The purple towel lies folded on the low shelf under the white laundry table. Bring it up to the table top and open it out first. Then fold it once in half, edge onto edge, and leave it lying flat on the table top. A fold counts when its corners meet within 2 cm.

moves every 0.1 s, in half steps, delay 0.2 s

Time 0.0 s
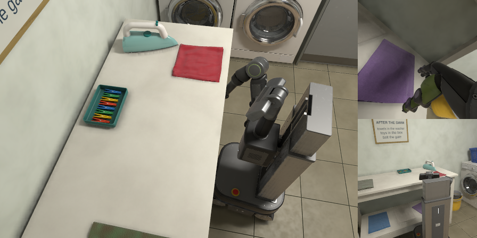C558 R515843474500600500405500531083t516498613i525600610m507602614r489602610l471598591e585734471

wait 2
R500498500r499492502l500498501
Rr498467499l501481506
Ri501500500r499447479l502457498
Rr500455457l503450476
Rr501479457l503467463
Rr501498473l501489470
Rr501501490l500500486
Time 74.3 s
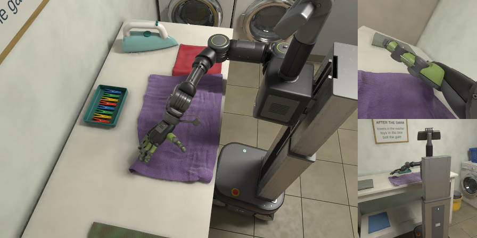C558 R474724353497593463423474442083t613519540i527622596m506629602r485618600l464609582e532688455

R500498503r500503498
Rr500502499
Rr500502499
hold
hold
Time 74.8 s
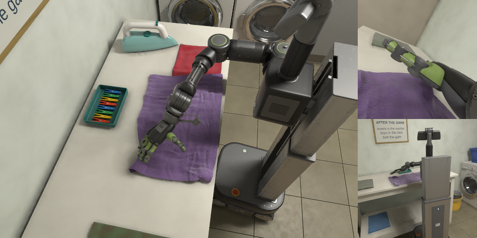C558 R474724354497593463423474442083t613519540i527622596m506629602r484624597l464609582e533688455

R498516496504500505500e499512494
R494532491507502510500
R495544486509504514500
R495546486509504514500
R497546490507502510500
R496540495504500508500
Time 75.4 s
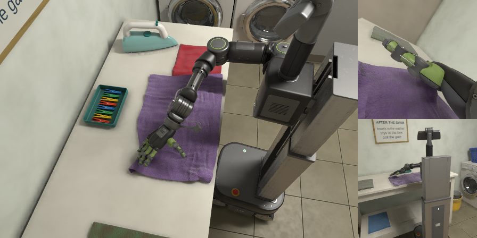C558 R473731352489594467424471442083t613519540i527622596m506629602r484624597l464609582e532690453

R500534497502500504500
R501528498
R500518500
Rl499499501
Rl499498502
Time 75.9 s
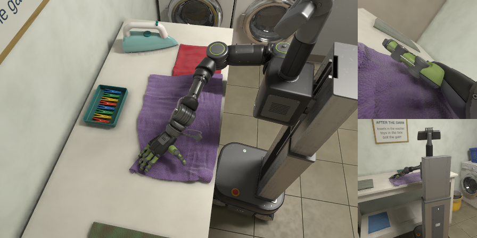C558 R472740351484594470425468441083t613519540i527622596m506629602r485624597l465611580e532694450

hold
Rl499498502
R502506501
R502504501
Rl499499502
hold
Rl499498502
Rl500497504
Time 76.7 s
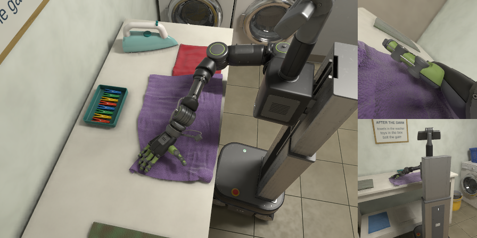C558 R472740351484594470426468441083t613519540i527622596m506629602r485624597l464612578e532695450

hold
R500504500
R489504494l500498502
R477504487
R469504484
R466500482l499501499
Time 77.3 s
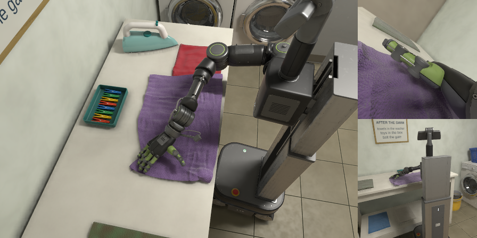C558 R471740350484594470425469441083t613519540i527622596m506629602r485624596l464609582e532694449

R466500482500500500500e498508463
R466500482l499501499e499508462
R468500483
R472500487
R484502491
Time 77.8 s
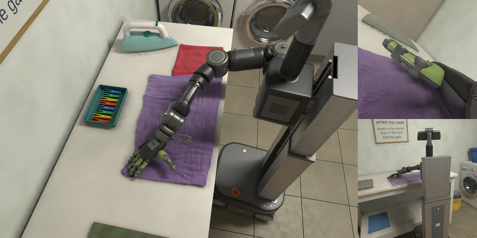C558 R462740346484594470425469441083t613519540i527622596m506629602r485624596l464609582e531695440

R495500496
hold
hold
hold
R503484500t490489527i498478514m501467513r500462513l504468513
R503464502t471483550i498468516m501462513r502431498l509441500
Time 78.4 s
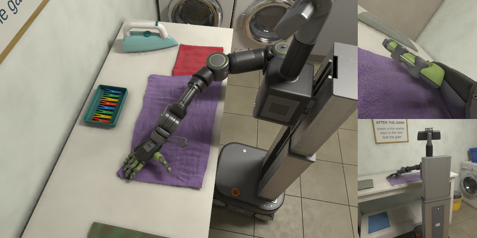C558 R459740344484594470425469441083t613519540i527622596m506629602r485624596l464609582e531695435

R505446504503500500500t446485561i499471513m501467509r503427468l510440473
R508440509506498499500t425498548m500484501r503451456l505465464
R506424515510492500500t429509526m500488500e498466516
R506412525514486501500t454513509i500493501m500495500e502460514
R509410532520482503500t479512501i500493501m500495500e500460510
